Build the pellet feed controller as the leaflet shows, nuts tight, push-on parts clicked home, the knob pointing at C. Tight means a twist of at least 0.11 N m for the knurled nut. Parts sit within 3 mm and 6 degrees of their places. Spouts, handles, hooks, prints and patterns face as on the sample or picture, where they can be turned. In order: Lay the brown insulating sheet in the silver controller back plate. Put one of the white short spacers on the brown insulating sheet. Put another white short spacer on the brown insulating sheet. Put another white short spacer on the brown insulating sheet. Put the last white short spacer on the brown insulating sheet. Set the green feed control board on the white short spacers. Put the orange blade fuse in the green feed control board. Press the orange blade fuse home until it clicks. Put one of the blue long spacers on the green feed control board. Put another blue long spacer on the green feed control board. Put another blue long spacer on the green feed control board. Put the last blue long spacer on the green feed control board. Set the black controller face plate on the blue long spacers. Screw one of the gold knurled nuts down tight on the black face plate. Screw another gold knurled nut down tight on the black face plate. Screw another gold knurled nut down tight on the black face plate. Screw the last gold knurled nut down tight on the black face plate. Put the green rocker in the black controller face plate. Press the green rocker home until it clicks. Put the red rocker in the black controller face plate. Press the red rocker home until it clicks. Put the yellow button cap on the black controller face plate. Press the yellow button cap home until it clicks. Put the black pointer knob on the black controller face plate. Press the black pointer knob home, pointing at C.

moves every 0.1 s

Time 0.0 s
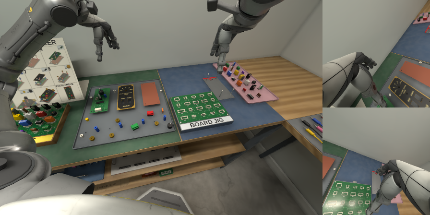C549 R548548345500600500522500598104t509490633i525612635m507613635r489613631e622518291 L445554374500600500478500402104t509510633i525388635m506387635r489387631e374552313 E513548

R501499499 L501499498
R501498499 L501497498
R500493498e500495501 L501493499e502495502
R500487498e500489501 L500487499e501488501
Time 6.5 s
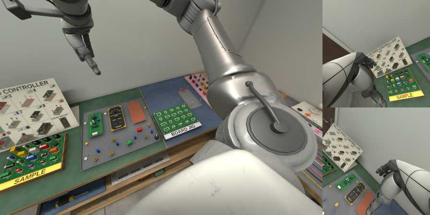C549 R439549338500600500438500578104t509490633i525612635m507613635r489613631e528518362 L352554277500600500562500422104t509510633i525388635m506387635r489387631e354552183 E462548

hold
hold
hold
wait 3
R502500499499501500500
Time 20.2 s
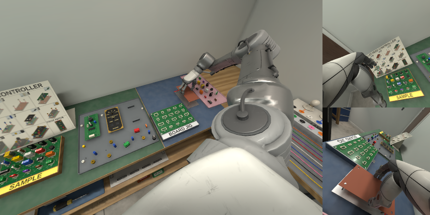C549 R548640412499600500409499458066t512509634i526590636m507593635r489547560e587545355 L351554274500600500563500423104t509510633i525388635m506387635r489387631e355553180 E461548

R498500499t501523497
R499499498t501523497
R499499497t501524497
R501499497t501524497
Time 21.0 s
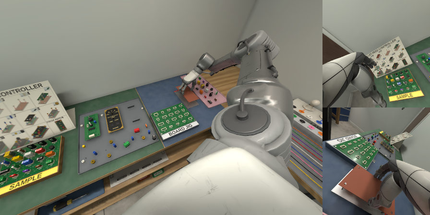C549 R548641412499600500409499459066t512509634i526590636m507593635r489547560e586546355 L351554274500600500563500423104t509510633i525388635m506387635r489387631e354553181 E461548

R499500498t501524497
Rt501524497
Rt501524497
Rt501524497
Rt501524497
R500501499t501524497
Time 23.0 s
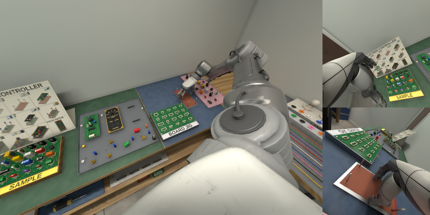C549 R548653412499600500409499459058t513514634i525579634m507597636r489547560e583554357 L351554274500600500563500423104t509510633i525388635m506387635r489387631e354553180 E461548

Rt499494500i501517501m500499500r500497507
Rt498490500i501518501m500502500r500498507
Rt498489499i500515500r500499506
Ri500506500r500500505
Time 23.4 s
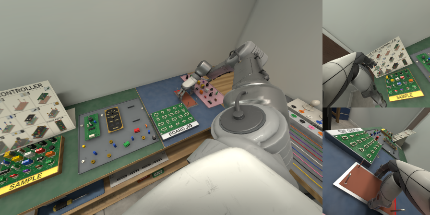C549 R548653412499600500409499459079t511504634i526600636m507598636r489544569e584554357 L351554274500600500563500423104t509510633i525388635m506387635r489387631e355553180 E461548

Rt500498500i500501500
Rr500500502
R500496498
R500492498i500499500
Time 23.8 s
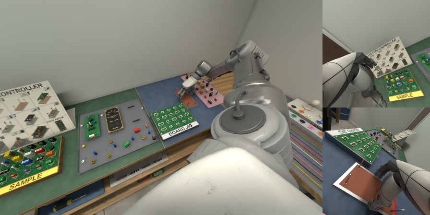C549 R548652411499600500409499459079t511503634i526599636m507599636r489544572e584554357 L351554274500600500563500423104t509510633i525388635m506387635r489387631e354553180 E461548

R500487499
R500483499
R500477499
R500470498
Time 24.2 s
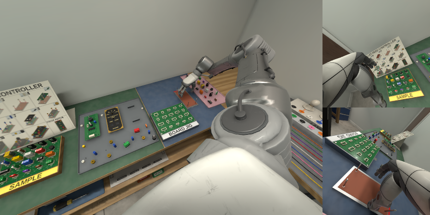C549 R548644412499600500409499459079t511503634i526599636m507599636r489544572e586549356 L351554274500600500563500423104t509510633i525388635m506387635r489387631e354553180 E461548

R500469498
R500472498
R500480499
R500490499
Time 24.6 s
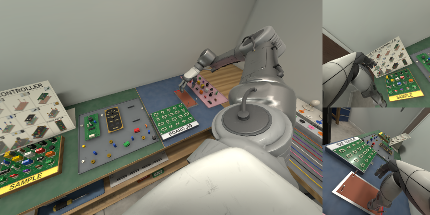C549 R548634412499600500409499459079t511503634i526599636m507599636r489544572e589542354 L351554274500600500563500423104t509510633i525388635m506387635r489387631e354553181 E461548

hold
hold
hold
Rt500499500i500501500m500499500
Rt499497500i497504500m499486497
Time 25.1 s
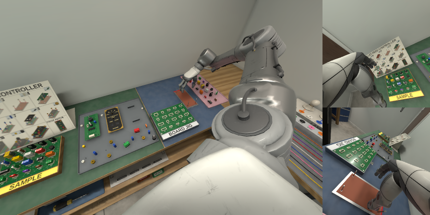C549 R548634412499600500409499459079t511503634i526599636m507599636r489544572e589542354 L351554274500600500563500423104t509510633i525388635m506387635r489387631e354553180 E461548

Rt498492500i494509500m498462480
Rt498489499i492511499m499454460
Rt498490499i493509499m501465450
hold
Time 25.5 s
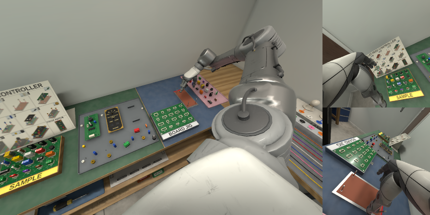C549 R548634412499600500409499459072t509492633i518611635m506551598r489544572e589542354 L351554274500600500563500423104t509510633i525388635m506387635r489387631e354553180 E461548

hold
Rm501499495
hold
R493498496500502500500t501505501i500496501m500500499
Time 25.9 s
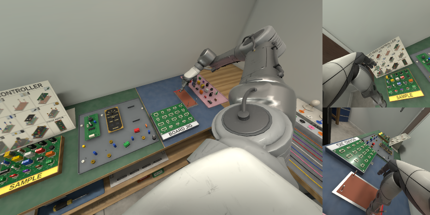C549 R548634412499600500409499459073t509490633i516611635m507547580r489544572e589542354 L351554274500600500563500423104t509510633i525388635m506387635r489387631e354553181 E461548

R479498492500506500500t501509501i500493501
R466499488500510500500t502511500i500491500
R456498485500512500500t502510500i500494499e497491501
R451498484500513501500t501509500e496491501
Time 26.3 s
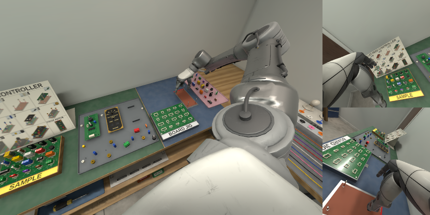C549 R535634408499600499404499471055t511502634i516599636m507547580r489544572e589538353 L351554274500600500563500423104t509510633i525388635m506387635r489387631e354553181 E461548

R449498484500514501500t502510500i500496499e495494502
R450498483500514501500t502511500i500493500e492495504
R450498483500514501500t502510500i500490500
R450498483501514501500t502510500i500489500
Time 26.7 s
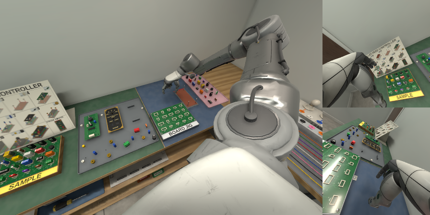C549 R513633401499600499400499491040t513514634i516592636m507547580r489544572e586535354 L351554274500600500563500423104t509510633i525388635m506387635r489387631e354552181 E461548

R449499483501514501500t501509500i500489500
R450499483500514501500t501508500i500489500
R450499484500514501500t501507500i500489500
R450499484501514501500t501506500i500488500
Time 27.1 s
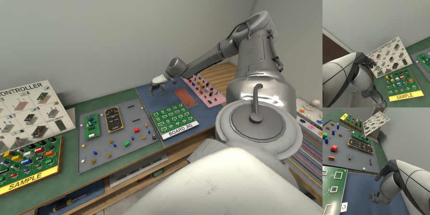C549 R491633395498600500401498512023t514523634i516579636m507547580r489544572e578533358 L351554274500600500563500423104t509510633i525388635m506387635r489387631e355552181 E461548

R450498483501514501500t501508500i500494500
R450498483500514501500t501504500i500494500
R450498484500514500500t501503500
R450499484501514500500t500499500
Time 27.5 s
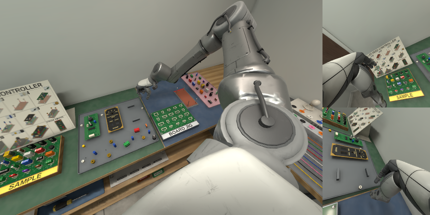C549 R470633388498600500406498533013t515530634i517571636m507547580r489544572e559527363 L351554274500600500563500423104t509510633i525388635m506387635r489387631e355552181 E461548

R450499483501514500500t500505499i500494498m500500499r500500499
R450499483501514501500t500501500i500499500m500500501r500499500
R450498484501514501500i500499500r500499500e446499500
R451499484501514500500t500504499i501496499m500500499r500500499e451507499
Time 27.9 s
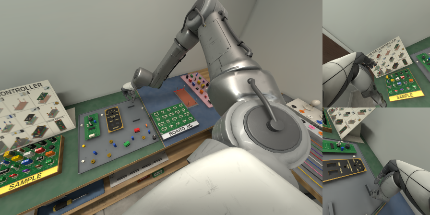C549 R448633382497600501415497552010t515532634i517568635m507547580r489543571e536523364 L351554274500600500563500423104t509510633i525388635m506387635r489387631e355552181 E461548

R451499484501514500500t500501500i500501500m500500499r500501500e456516499
R450499483501514500500m500499500e458521498
R451500483501514500500m500500501r500500501e456521495
R450500484501514501500e449515489
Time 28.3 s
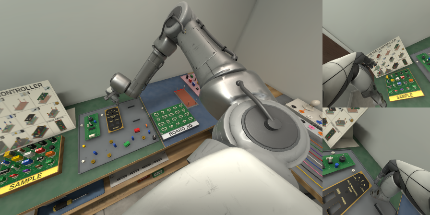C549 R427633375498600502428497569009t516533634i517568635m507547580r489544571e517529363 L351554274500600500563500423104t509510633i525388635m506387635r489387631e355552181 E461548

R450500484501514501500e444510483
R453503485501513501500e446511480
R459510486501511501500
R470516490500508501500
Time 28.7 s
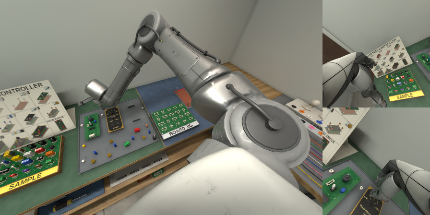C549 R407635369498600503442496582009t516532634i517569635m507547580r489543572e496534356 L351554274500600500563500423104t509510633i525388635m506387635r489387631e356552181 E461548

R485520495500504501500
R496517498
R500508499
hold
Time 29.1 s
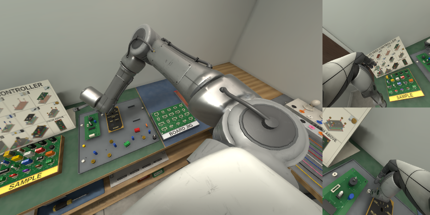C549 R402642368498600503445496584009t516532634i517569635m507547580r489543572e491541353 L351554274500600500563500423104t509510633i525388635m506387635r489387631e355552181 E461548

hold
hold
R501499500500501500500
R502501501
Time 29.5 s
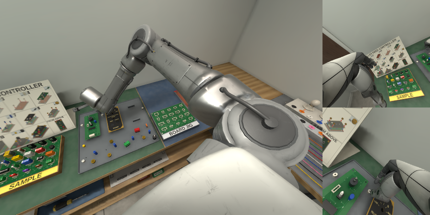C549 R402642368498600503446496584009t516532634i517569635m507547580r489543572e491541354 L351554274500600500563500423104t509510633i525388635m506387635r489387631e355552181 E461548

R503509501e496508498
R503518501e494514497
R502519500e494518498
R502516500
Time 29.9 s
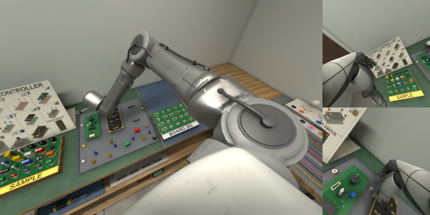C549 R402649368498600503446496584009t516532634i517569635m507547580r489543572e489545353 L351554274500600500563500423104t509510633i525388635m506387635r489387631e355552181 E461548

R502512500
R503509500
R502504500
hold
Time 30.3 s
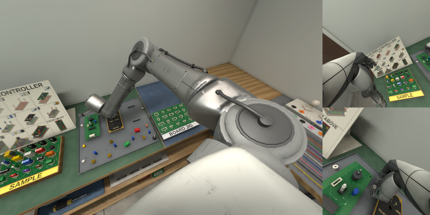C549 R403653368498600503446496584009t516532634i517569635m507547580r489543572e489549353 L351554274500600500563500423104t509510633i525388635m506387635r489387631e355552181 E461548

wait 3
R502500500
R503500500
R503499501
hold
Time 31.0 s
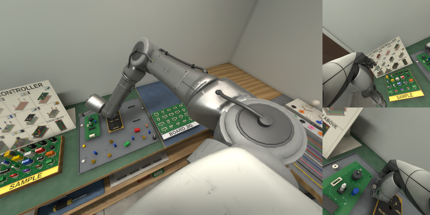C549 R403653368498600503446496584009t516533634i517569635m507547580r489543572e490550353 L351554274500600500563500423104t509510633i525388635m506387635r489387631e355552181 E461548

R502499500
hold
Rt500501500i500499500
Rt501504500i500496500
hold
Ri500495500
